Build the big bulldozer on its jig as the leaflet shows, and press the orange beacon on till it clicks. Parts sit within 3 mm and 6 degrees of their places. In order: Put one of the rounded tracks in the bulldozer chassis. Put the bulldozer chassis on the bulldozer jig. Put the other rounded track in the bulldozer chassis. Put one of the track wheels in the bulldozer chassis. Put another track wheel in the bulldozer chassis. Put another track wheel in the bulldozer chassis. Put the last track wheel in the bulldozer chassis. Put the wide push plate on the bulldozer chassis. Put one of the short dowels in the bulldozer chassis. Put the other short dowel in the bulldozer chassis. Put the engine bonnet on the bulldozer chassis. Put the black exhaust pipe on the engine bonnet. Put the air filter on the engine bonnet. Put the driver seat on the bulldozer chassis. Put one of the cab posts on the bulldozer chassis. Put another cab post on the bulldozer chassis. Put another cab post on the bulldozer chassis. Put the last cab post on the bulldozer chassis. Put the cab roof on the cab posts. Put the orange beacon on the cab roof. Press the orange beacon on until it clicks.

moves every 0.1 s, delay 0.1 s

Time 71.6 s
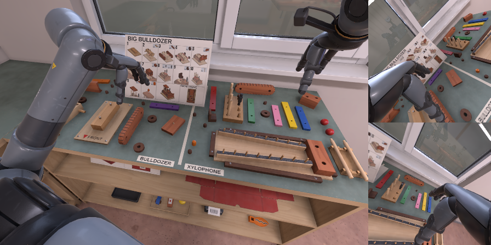C545 R577559348499600501546500589096t517487622i529606624m506607625r482607621e611535251 L459578360500600501454501411096t517513622i529394623m506393625r482393621e402593293 E528545

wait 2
R497501500501500502500
R493502500502501506500
R490503500502502509500
R486504500503502513500
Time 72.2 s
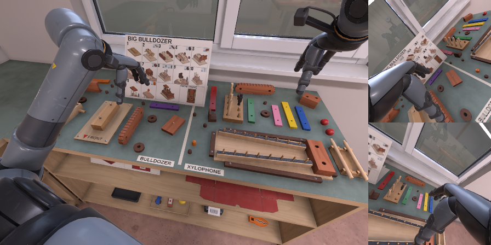C545 R575559348494600503547501588096t517487622i529606624m506607625r482607621e612537251 L459578360500600501454501411096t517513622i529394623m506393625r482393621e402593293 E528545

R481504499504502517500e505509495
R478502498504504521500e506510493
R475500497504505525500e507515492
R474497496504507529500e508517490
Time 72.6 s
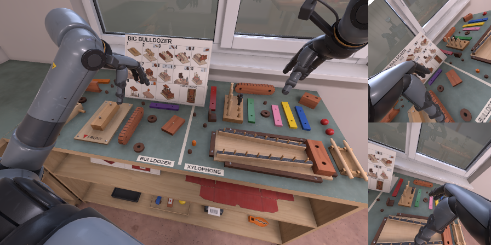C545 R565560348466594509550510586096t517487622i529606623m506607625r482607621e614542248 L459578360500600501454501411096t517513622i529394623m506393625r482393621e402593293 E528545

R473492495503508533500e508518489
R473487493502509537500e508522488
R475482491500511541500e508521486
R479476490497512544500e508523483
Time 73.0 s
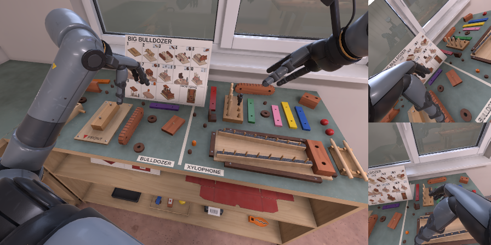C545 R552555345426564519550533580096t517487622i529606623m506607625r482607621e618551243 L459578360500600501454501411096t517513622i529394623m506393625r482393621e402593293 E528545

R485470489495513548500e507525482
R492466487492514551500e507524479
R502463486489514554500e506524477
R512460486486513557500e505524475
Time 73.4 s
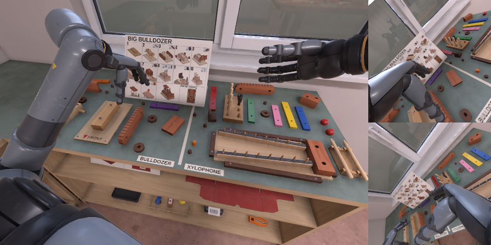C545 R546539341406501535525570566096t517487622i529606623m506607625r482607621e621561234 L459578360500600501454501411096t517513622i529394623m506393625r482393621e402593293 E528545

R522461486484512559500e504525472
R532465486481511561500e503523470
R541471486479509563500e501522469
R548478487478508565500e500521468
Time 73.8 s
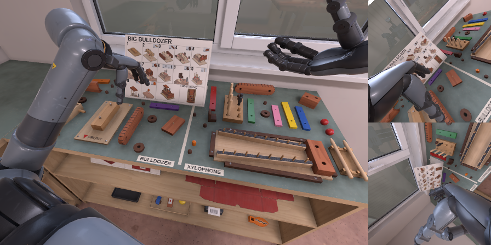C545 R559520335444441558462581545096t517487622i529606623m506607625r482607621e622570221 L459578360500600501454501411096t517513622i529394623m506393625r482393621e402593293 E528545

R553487487477507566500
R555497486477505568500
R558507484477504570500
R561517482479504568500
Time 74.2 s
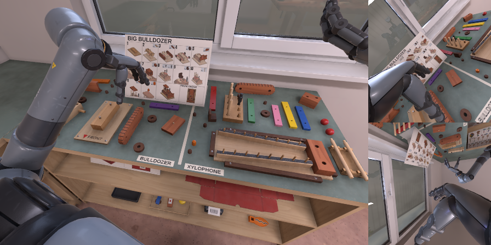C545 R585516330514447583407522530096t517487622i529606623m506607625r482607621e621576205 L459578360500600501454501411096t517513622i529394623m506393625r482393621e402593293 E528545

R561521480484506557500
R558522478488507543500
R553521477490508531500e490504465
R549521476491508525500e489503467
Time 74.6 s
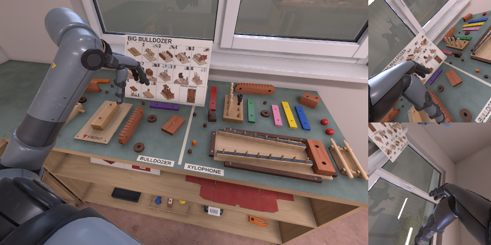C545 R612527321547494588419457540096t517487622i529606623m506607625r482607621e618578188 L459578360500600501454501411096t517513622i529394623m506393625r482393621e402593293 E528545

R547524475490509523500e489500469
R551526472488513526500e490497471
R555529468485518530500e491495475
R553530464484521531500e492495481
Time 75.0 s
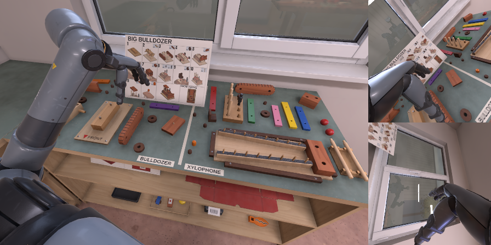C545 R634540309555529578448438559096t517487622i529606623m506607625r482607621e614576175 L459578360500600501454501411096t517513622i529394623m506393625r482393621e402593293 E528545

R544529462484521530500e493496484
R534527461485520528500e494496487
R525525460485519526500e495495488
R518523460486517524500
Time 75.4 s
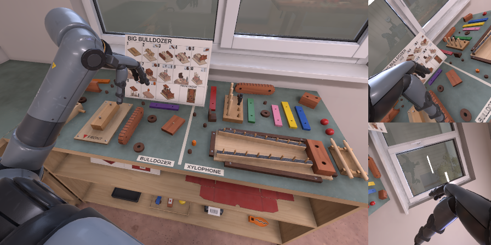C545 R652554292552569550497443582096t517487622i529606623m506607625r482607621e611575169 L459578360500600501454501411096t517513622i529394623m506393625r482393621e402593293 E528545

R511521460487515522500
R506519461487514521500
R502516463488513519500
R499512466489512517500e497493493
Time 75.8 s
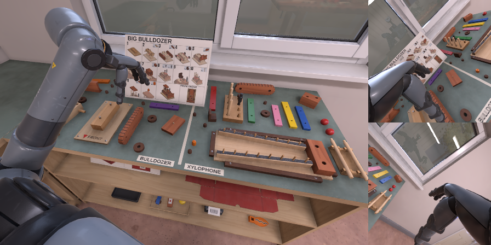C545 R655564273532591525533464588096t517487622i529606623m506607625r482607621e608573165 L459577360500600501454501411096t517513622i529394623m506393625r482393621e402593293 E528545

R497510468490511515500e497492493
R496508471491510513500e497494493
R496506474492509512500e497497494
R496504478494507510500e498497497
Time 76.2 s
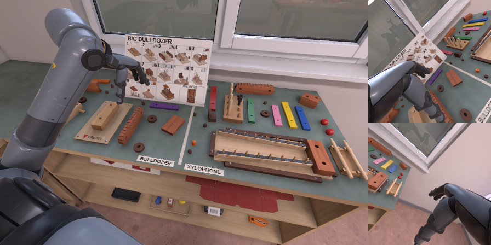C545 R652569259513599509552486584096t517487622i529606623m506607625r482607621e607571162 L459578360500600501454501411096t517513622i529394623m506393625r482393621e402593293 E528545

R497503482495506508500e498496496
R497503486496505507500e499498498
R497501490497503505500e500500500
R498500494498502503500e500499499
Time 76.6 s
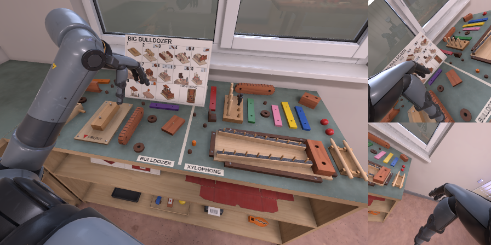C545 R650571252502600502560498580096t517487622i529606623m506607625r482607621e606571160 L459578360500600501454501411096t517513622i529394623m506393625r482393621e402593293 E528545

hold
R500500499
hold
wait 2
B506500497
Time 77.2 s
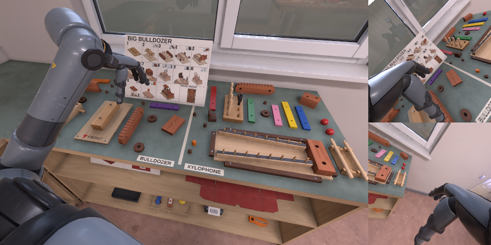C545 R650570250500600500561500579096t517487622i529606623m506607625r482607621e606570160 L459577360500600501454501411096t517513622i529394623m506393625r482393621e402593293 E528545

B519500491
B535499483
B546499478
L504502505 B551499477
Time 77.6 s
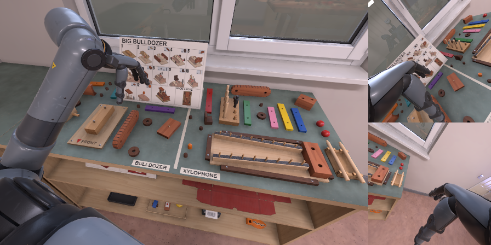C545 R650570250500600501561499579096t517487622i529606623m506607625r482607621e607571163 L459577360500600501454501411096t517513622i529394623m506393625r482393621e405593297 E528545

B548499479
B539499481
B525500488
B510500498
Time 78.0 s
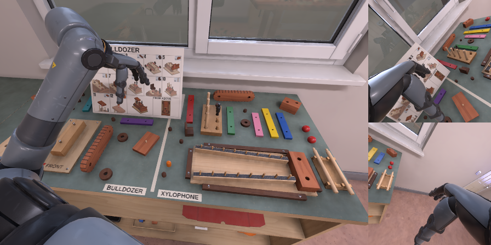C546 R650571250500600500561500579096t517487622i529606623m506607625r482607621e605570160 L459578360500600500454500411096t517513622i529394623m506393625r482393621e402592293 E528545

B501500507
B499500515
B499500525
R501501503 L500501501 B500500534
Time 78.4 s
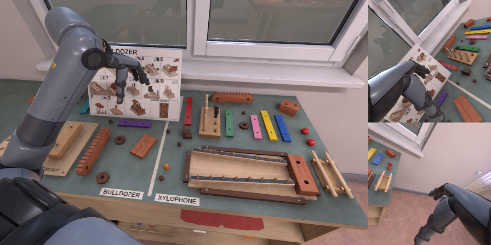C545 R650570250500600500561500579096t517487622i529606623m506607625r482607621e607570162 L459577360500600501454501411096t517513622i529394623m506393625r482393621e401593293 E528545

L499501501 B500500542
R499499501 B500500549
B500500555
R499499500 B500500562
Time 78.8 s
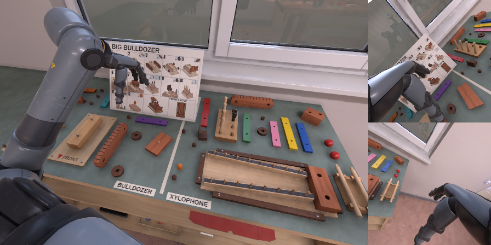C545 R650570251500600500561500579096t517487622i529606623m506607625r482607621e607570163 L458577360500600501454501411096t517513622i529394623m506393625r482393621e400593291 E528545

B500500567
L499500500 B500500573
R500500501 B500500576
B500500579
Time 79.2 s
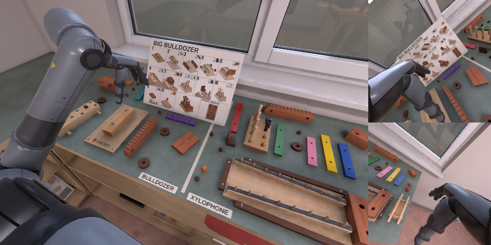C545 R650570251500600500561500579096t517487622i529606623m506607625r482607621e607570164 L458577360500600501454501411096t517513622i529394623m506393625r482393621e399593290 E528545

B500500581
L500500500 B500500582
B500500581
B500500579
